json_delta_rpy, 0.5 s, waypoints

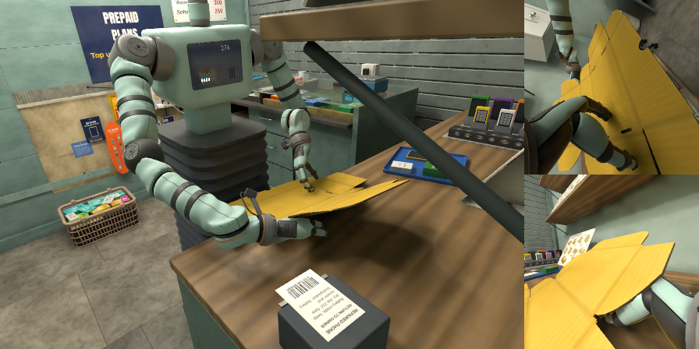R 564 -86 894, -14 80 -58, 90 35 26, 8, tips 13 28 104, 18 50 105, 4 50 105. L 385 101 882, 45 27 -85, -47 88 3, 69, tips 13 2 105, 14 -79 105, 3 -81 105. Base. Camera 955 -521 1311, -72 55 -43, 63 78 -6

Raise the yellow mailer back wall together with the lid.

{"right": {"position": {"x": -5.5, "y": 2.4, "z": 8.4}, "rotation": {"roll": -2.2, "pitch": -6.6, "yaw": 7.5}, "thumb": {"thumb_x": 1.0, "thumb_y": 0.8, "thumb_z": 0.0}, "index": {"index_x": 0.1, "index_y": -0.2, "index_z": 0.2}, "middle": {"middle_x": 0.0, "middle_y": 0.4, "middle_z": -0.4}}, "left": {"position": {"x": 12.5, "y": 6.2, "z": -7.6}, "rotation": {"roll": 4.5, "pitch": -6.5, "yaw": -19.4}, "grip": 0.86, "thumb": {"thumb_x": 0.1, "thumb_y": 0.0, "thumb_z": 0.0}, "index": {"index_x": 7.7, "index_y": -1.2, "index_z": 0.6}, "middle": {"middle_x": 0.0, "middle_y": -0.8, "middle_z": 0.0}}, "base": {"forward": 0.1, "left": 0.0, "turn_left": 0.0}}
